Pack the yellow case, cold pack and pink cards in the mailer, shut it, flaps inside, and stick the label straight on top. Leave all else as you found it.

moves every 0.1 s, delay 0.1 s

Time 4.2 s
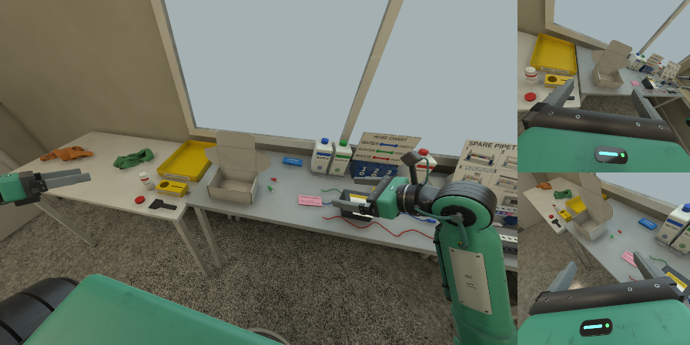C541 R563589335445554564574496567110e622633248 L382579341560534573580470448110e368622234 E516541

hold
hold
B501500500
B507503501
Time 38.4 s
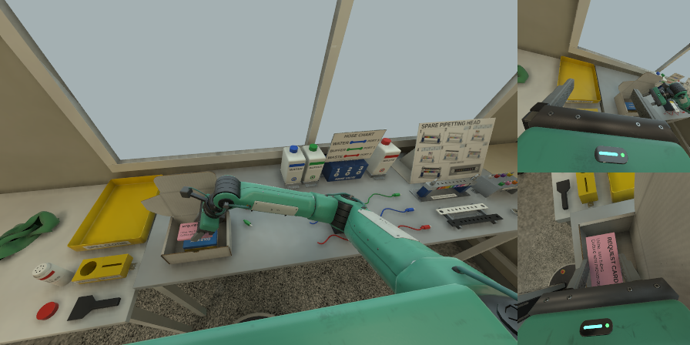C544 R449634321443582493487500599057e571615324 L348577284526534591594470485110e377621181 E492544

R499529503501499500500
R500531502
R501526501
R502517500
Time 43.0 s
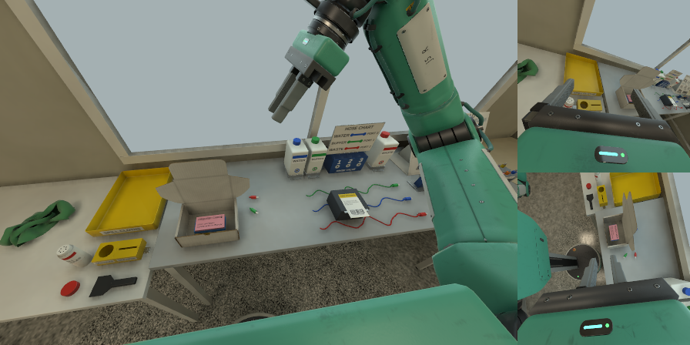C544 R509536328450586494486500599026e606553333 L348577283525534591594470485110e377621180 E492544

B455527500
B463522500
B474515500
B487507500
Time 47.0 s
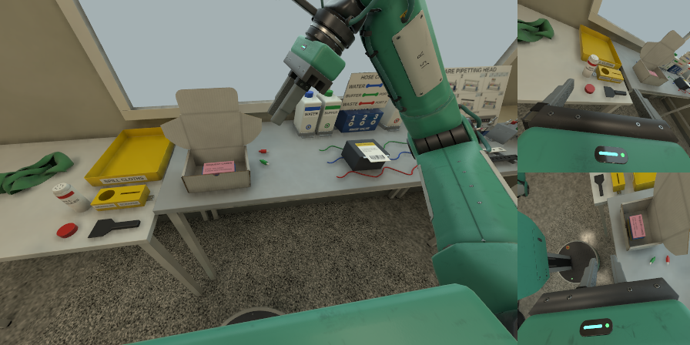C544 R509538329450586493486500599026e606554333 L347579284526534591594470485110e378622180 E492544

R502519499e500521500 L501519499e499520500
R502520499e500521500 L501519499e499520500
R501520499e500521500 L501519499e499520500
R501519499e499520500 L501519499e499520500
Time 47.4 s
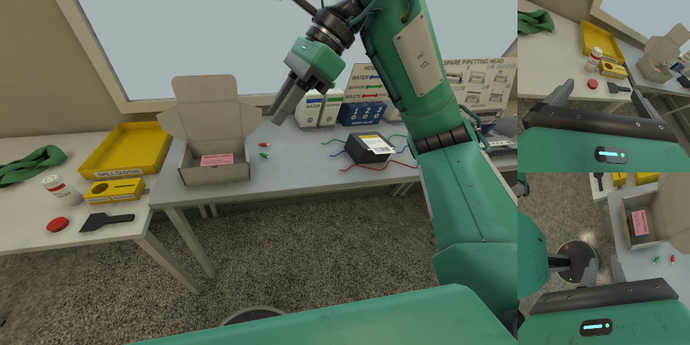C544 R509538329450586493486500599026e606554333 L348579284526534591594470485110e378622180 E492544

R501517499e499520501 L501517499e498520501
R501514499e498517501 L501513499e496518502
R501510499e498512501 L501509499e497512501
R502505499 L501504499e498506500
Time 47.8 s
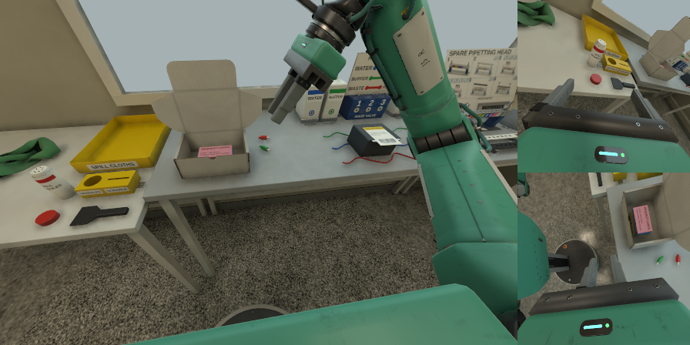C544 R509537329450586493486500599026e606553333 L348578284525534591594470485110e377621181 E492544

R502501499
hold
hold
hold
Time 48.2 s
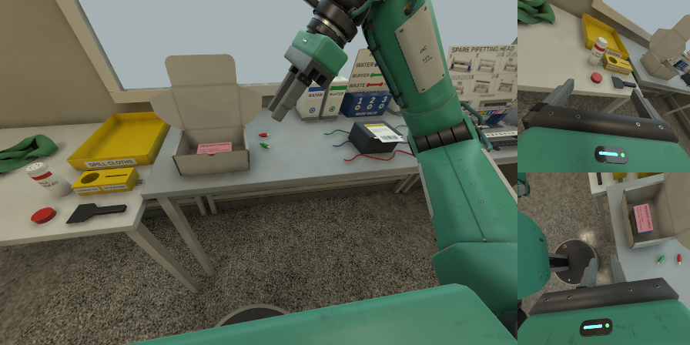C544 R509536329450586493486500599026e606553333 L348577284526534591594470485110e377621181 E492544

R499503503500500501500 L508494502502504503500
R496507509500500502500 L516485504505508506493
R493512517500500503500 L527474508510514510500
R490514524499500505500 L537465511514519513495
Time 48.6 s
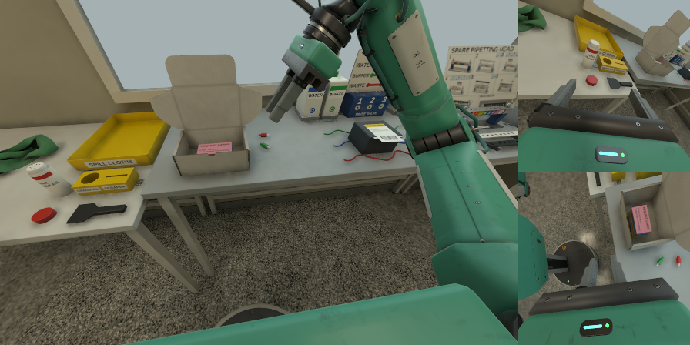C544 R508538332449586493486500599026e606554334 L352573285531531590594477476103e376621182 E492544

R490512531499500506500 L544460513516523516500
R492510535500500506500 L547457514518524517494
R495505537500500505500 L548456514520524516500
R498501538500500505500 L547456514521523515493
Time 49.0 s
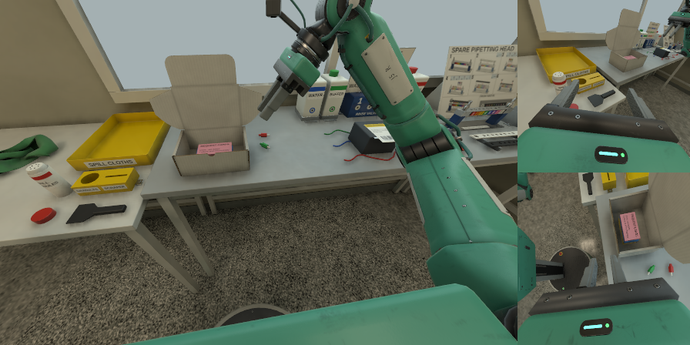C544 R503543345442581492486500599026e604561334 L370556291554519582582508444092e368619194 E492544

R500498539500500505500 L547457515522522514500
R502497539500501504500 L547457516523521513492
R503496539500501504500 L546458518524521512500e476473535
R504495539500500504500 L546459519524520510492e476467534
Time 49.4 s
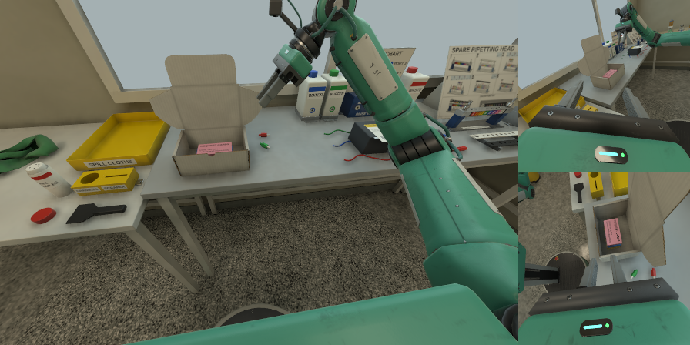C544 R503543362437577491486500599026e601563335 L390538298575508565556544430077e357612210 E492544

R503496539500500503500 L546461520523520508500
R502497538500500503500 L544464521522519507490
R501499531500501503500 L536470520518515506500e481455525
R501501523500501503500 L528477517514511504500e485457516
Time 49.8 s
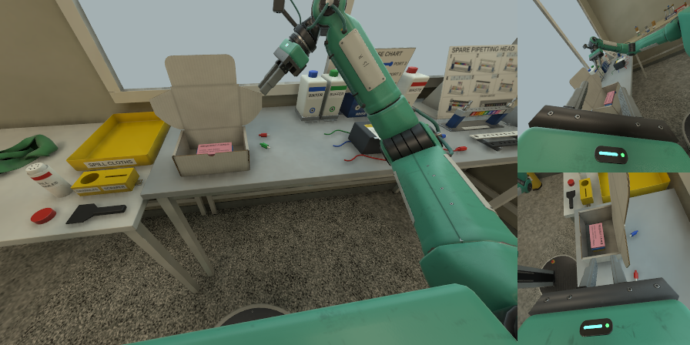C544 R504541379434574490485500599026e596561337 L409523307590501543529571436059e347596224 E492544

R501501519 L524481514511510503500e489462516
R500502517501500502500 L522484514509509502488e492465518
R499502513 L519487515507508502500e497480527
R500502509500500501500 L516489515506507502500e505501544
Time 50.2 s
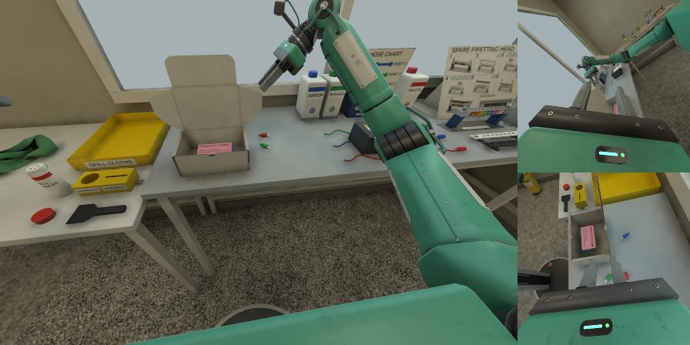C544 R503542387431572490485500599026e592561338 L418515314596500529517581445047e342579232 E492544

R501501507 L516490515505507502500e512513556
R501501507500500501500 L517490515505506502500e516512557
R501500506 L520490521504507504487
R500500503500501501500 L525491533501511506500
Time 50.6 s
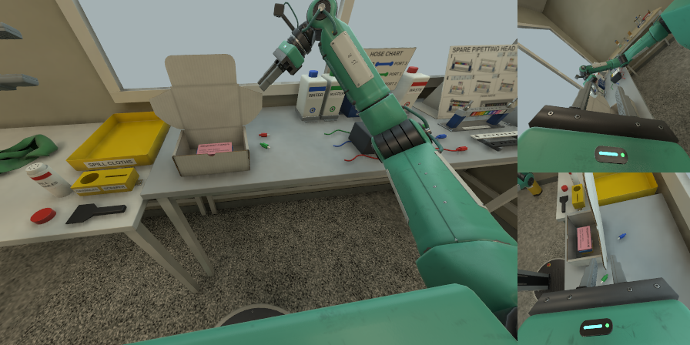C544 R503543391430571490485500599026e591560339 L425511321598501519509586450038e346580252 E492544

L527495544496512509490
L524504551489509513500
R502499499 L515513552483504516500
L506521551477498517500
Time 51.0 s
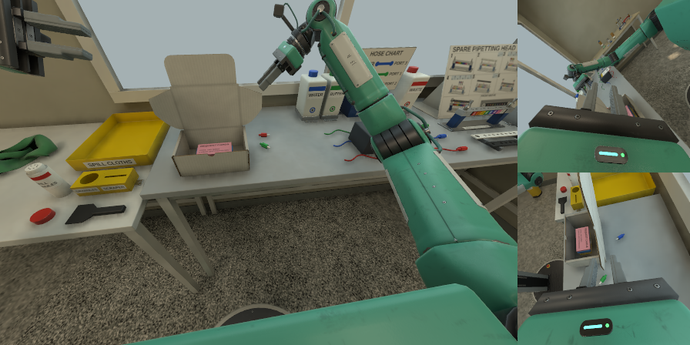C544 R503543391430571490486500599026e590561338 L435511340598518503487580442024e357573279 E492544

L499527549473492518500
L493532546471487519500
L489534543471483519500
L486536540473479518500
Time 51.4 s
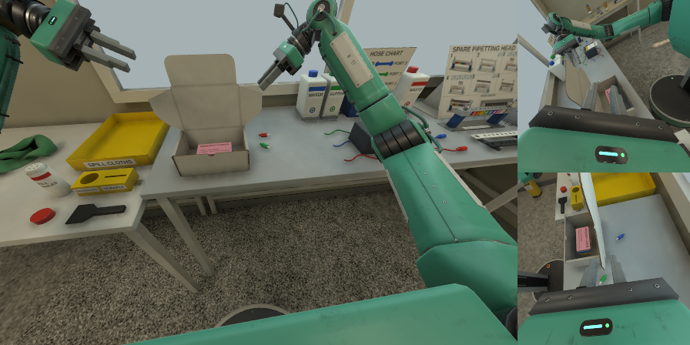C544 R503543391430571490486500599026e590561338 L434524361590544501479546414024e365561291 E492544

L484535536475477516500
L483534532477476514500
L484529526481478512500
L489521518486484509500
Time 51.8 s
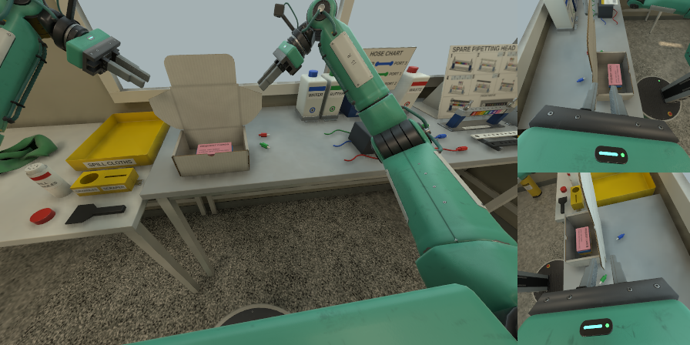C544 R503543391430571490486500599026e590561338 L428538376576565508502510401024e368553295 E492544

L493511510492490505500
L497505503
hold
hold
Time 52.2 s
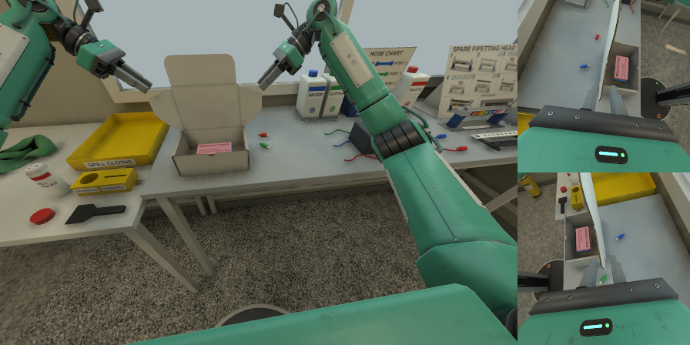C544 R503543391430571490486500599026e590561338 L425543380570570510514500401024e370551296 E492544

L501499499500500501500
hold
L501499499500500500500
hold
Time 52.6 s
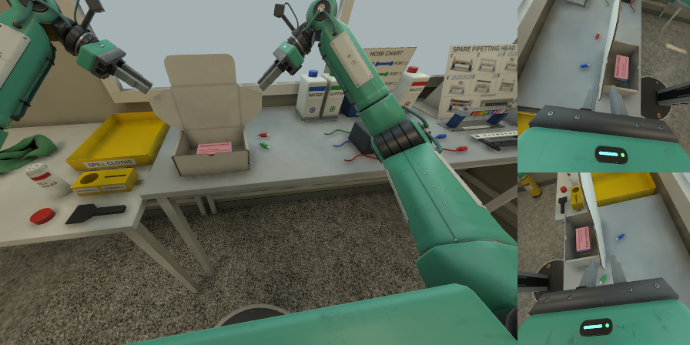C544 R503543391430571490486500599026e590561338 L425543380570571510514500401024e370551296 E492544

hold
R500499498 L500498498
L501498497
hold
R500499499
